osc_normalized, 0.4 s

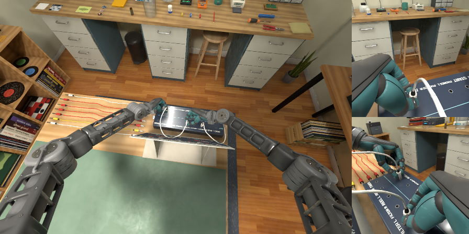R 544 -71 74, -28 56 -78, 89 46 2, 2, tips 16 36 124, 17 59 125, 6 45 62, -11 43 55. L 624 59 73, -7 -54 -84, -99 15 -1, 0, tips 16 -37 123, 16 -59 125, 7 -45 62, -10 -43 56. Base. Head 0 65. Camera 221 0 839, 42 0 -91, 0 -100 0

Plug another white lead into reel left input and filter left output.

[0.001, 0.003, -0.015, 0.000, 0.000, 0.000, 0.89, -0.007, -0.117, 0.032, -0.013, 0.107, 0.028, 0.000, 0.000, 0.008, 0.008, 0.000, 0.008, 0.001, 0.002, -0.018, 0.000, 0.000, 0.000, 0.91, -0.019, 0.223, 0.099, -0.039, -0.207, 0.097, 0.000, 0.000, 0.000, 0.000, 0.000, 0.000, 0.000, 0.000, 0.000, 0.000, 0.000]
